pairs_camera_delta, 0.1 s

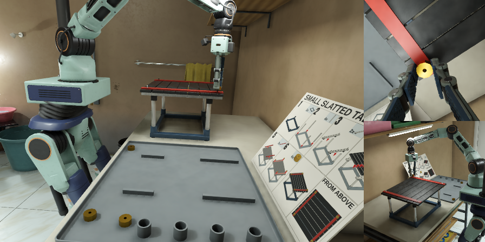R 151 -157 935, -4 96 28, 40 -24 89, 26. Base. Camera 362, 5 -96 -28

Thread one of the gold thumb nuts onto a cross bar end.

position x=+0 y=+5 z=+1 rotation rx=+0.1 ry=+0.0 rz=+0.0 grip=-10 | base forward=+0 left=+0 turn_left=+0.0
